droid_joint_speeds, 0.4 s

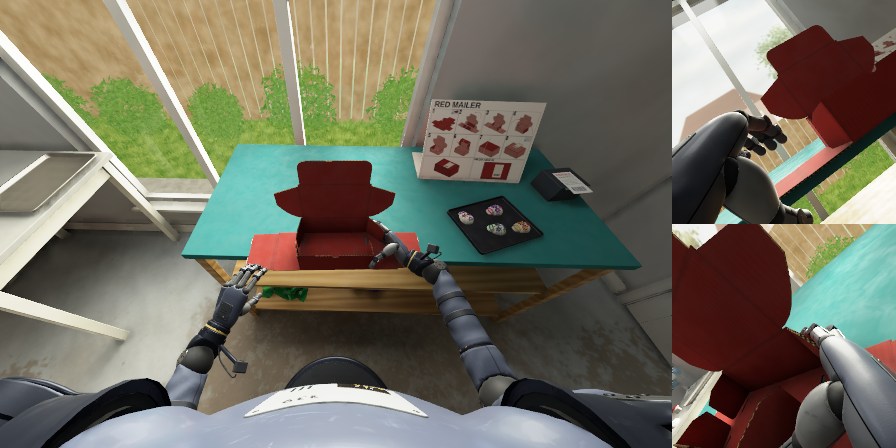R joints 3 16 -10 78 111 -47 -14, 505 -91 849, 0 100 -9, 100 0 0, 96, tips 15 -36 106, 21 130 107, 4 130 108, -13 131 104, -28 120 89. L joints -35 11 8 105 -41 36 50, 375 220 831, 77 -33 -55, -50 23 -84, 78, tips 15 -1 124, 21 -93 125, 4 -93 125, -12 -94 122, -27 -91 108. Torso joints 746. Base. Head 0 53. Camera 117 1 1450, 61 0 -79, 0 -100 0

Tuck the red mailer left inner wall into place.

[0.00, 0.00, 0.00, 0.01, 0.00, 0.01, 0.01, 0.00, 0.000, 0.000, 0.000, 0.000, 0.000, 0.000, 0.000, 0.000, 0.000, 0.000, 0.000, 0.000, 0.000, 0.000, 0.000, 0.32, -0.46, 0.20, -0.88, 0.79, 0.60, -1.11, 0.19, 0.000, 0.000, 0.000, 0.000, 0.000, 0.000, 0.000, 0.000, 0.000, 0.000, 0.000, 0.000, 0.000, 0.000, 0.000, -0.001, 0.000, 0.000, 0.000, 0.00, 0.00]
